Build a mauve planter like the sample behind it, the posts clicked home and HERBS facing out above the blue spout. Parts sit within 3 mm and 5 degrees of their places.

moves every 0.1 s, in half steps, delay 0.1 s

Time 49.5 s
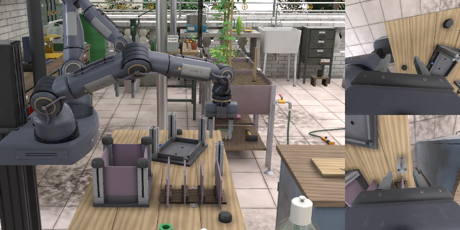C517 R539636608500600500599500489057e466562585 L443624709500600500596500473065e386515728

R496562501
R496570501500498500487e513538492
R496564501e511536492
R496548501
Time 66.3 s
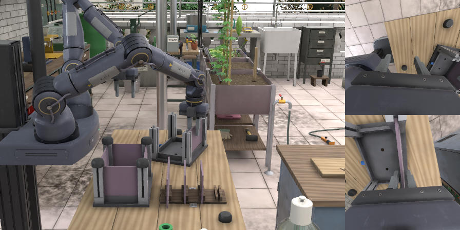C517 R518648650500600500593500463020e464556603 L443624709500600500596500473065e386515728

R499450496
R499424484500496500500
R499416464500494500503
R500434433500490500500e479468445
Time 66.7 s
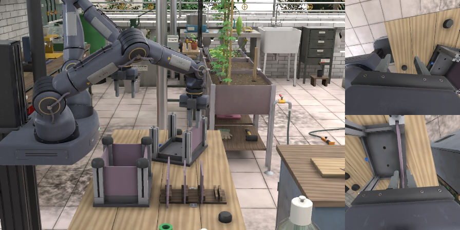C517 R518635647500600500594500465020e461550600 L443624709500600500596500473065e386515728

R502460404500488500504
R501484388500488500500
R501496386500488500500
R501506384500488500500
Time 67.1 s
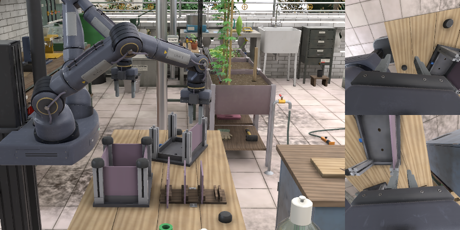C517 R518630626500600500596500473024e456545585 L443624709500600500596500473065e386515728

R501512386500488500504
R503516385500488500500
R503518385500486500500
R502518390500488500500
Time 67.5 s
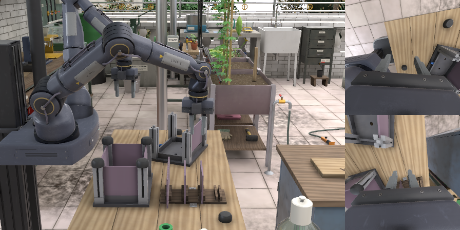C517 R519634602500600501598500482028e452545572 L443624709500600500596500473065e386515728

R502518390500488500500
R502520390500488500500
R501522386498488500500
R501524396498488500500e491526453
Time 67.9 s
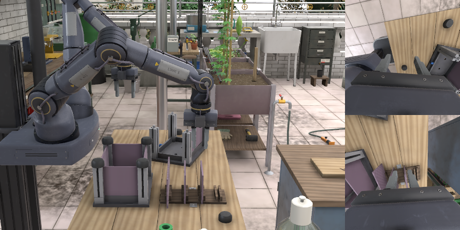C517 R519638579500600501600500491028e449548562 L443624709500600500596500473065e386515728

R501524406500490500500
R500522427500492500500
R501516451
R500510480
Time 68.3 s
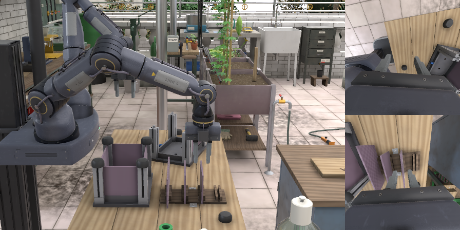C517 R519643564500600501600500496028e448553555 L443624709500600500596500473065e386515728

R499502494500500498500
hold
hold
hold
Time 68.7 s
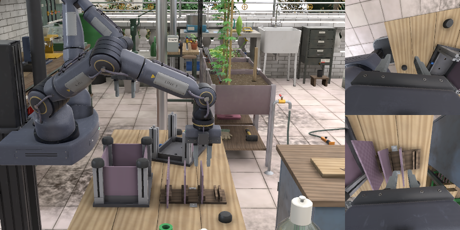C517 R520643563500600500600500497028e448553555 L443624709500600500596500473065e386515728

hold
R498498502
hold
R498498502
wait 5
R496520503500498500497
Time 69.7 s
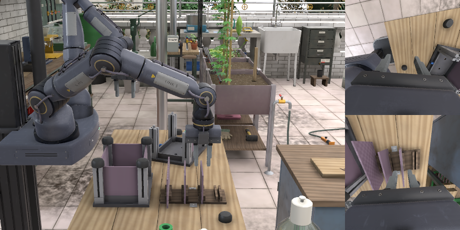C517 R520643563500600500600500497028e448553555 L443624709500600500596500473065e386515728

R497542505500498500492
R497554505
R498548502
R498528500
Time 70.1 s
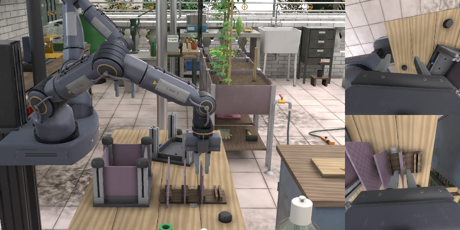C517 R520653564500600500600500497020e451557555 L443624709500600500596500473065e386515728

hold
hold
R498496500500500500480
hold
R498498502
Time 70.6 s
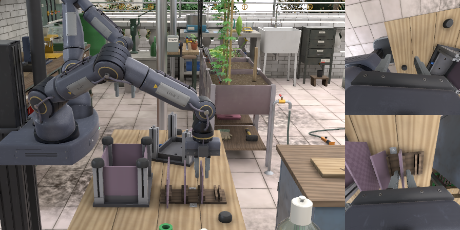C517 R519654564500600500600500497020e451558554 L443624709500600500596500473065e386515728

hold
hold
hold
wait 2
R498476500
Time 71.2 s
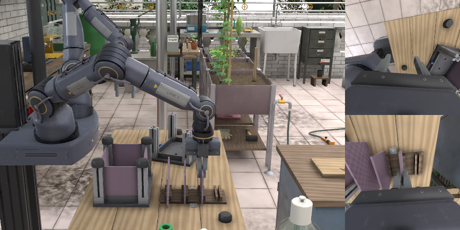C517 R519654564500600500600500497004e451558555 L443624709500600500596500473065e386515728

R496454503500498500500
R494432513500490500500
R487426529500480500500
R481428550500470500500
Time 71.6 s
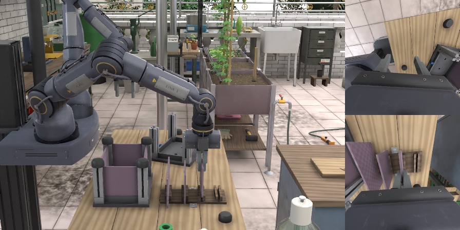C517 R519644565500600501600500502004e448551556 L443624709500600500596500473065e386515728

R474444566500466500500
R470454577500462500500
R470460579500462500500
R470462581500462500500
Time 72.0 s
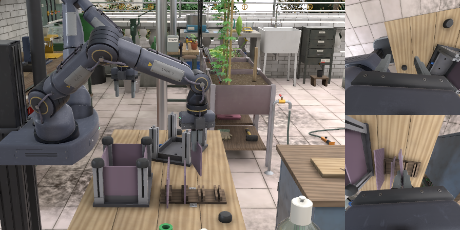C517 R514633579500600500596500527004e444543559 L443624709500600500596500473065e386515728

R470466581500462500500
R469466583500462500500
R467470584500462500500e499488516
R469470583500462500500
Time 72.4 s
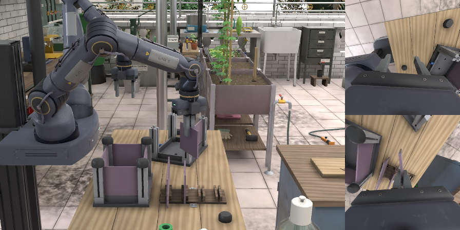C517 R508626596500600500585500552004e442539564 L443624709500600500596500473065e386515728

R469472583500462500500
R467472586500460500500
R467472586500460500500
R469474583500462500500
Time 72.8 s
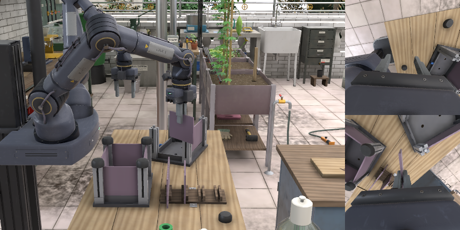C517 R502621614500600500567500574004e443537569 L443624709500600500596500473065e386515728

R469478583502464502500
R469482583502466502500
R470488577500470500500
R477498559500476500500
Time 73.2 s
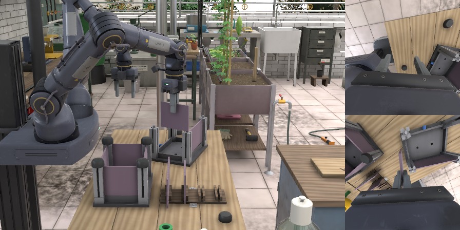C517 R496617631500600500547500588004e446537576 L443624709500600500596500473065e386515728

R483508542500484500500
R493508518
R495502505502498500500
hold
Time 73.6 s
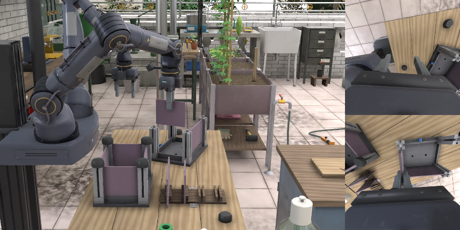C517 R494618639500600500538500593004e448537578 L443624709500600500596500473065e386515728

hold
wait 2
R499500496
hold
hold
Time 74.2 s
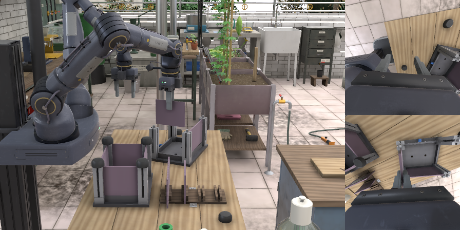C517 R494618638500600501538500593004e448537578 L443624709500600500596500473065e386515728

hold
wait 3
R498510498
R498522498
R498530498500498500500
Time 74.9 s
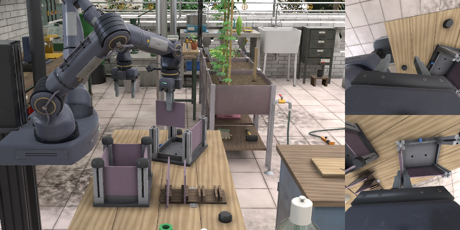C517 R494620638500600500537500593004e449538578 L443624709500600500596500473065e386515728

R498532500
R498536498
R498542498
R498558498
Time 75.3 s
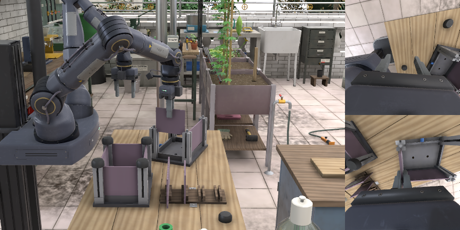C517 R494628638500600501537499593004e451541578 L443624709500600500596500473065e386515728

R498572498e527532505
R498576498e530536507
R498572498e528534507
R498552498500500498500e520526507
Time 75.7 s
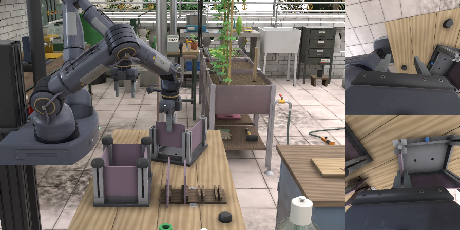C517 R494643638500600501537500593004e457547580 L443624709500600500596500473065e386515728

R498536498
R498516498
R498504498
hold
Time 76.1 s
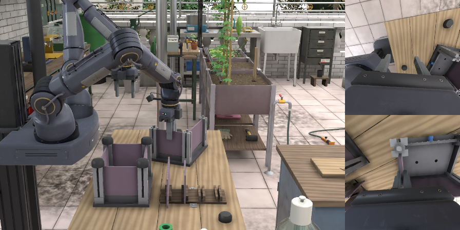C517 R494648638500600501537499593004e458550580 L443624709500600500596500473065e386515728

hold
R498500498500500500516
hold
hold
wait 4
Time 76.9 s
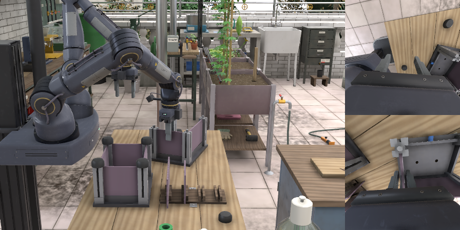C517 R493648638500600500537500593020e458550580 L443624709500600500596500473065e386515728

hold
hold
R498476500
R498450498
R499426494500508500500
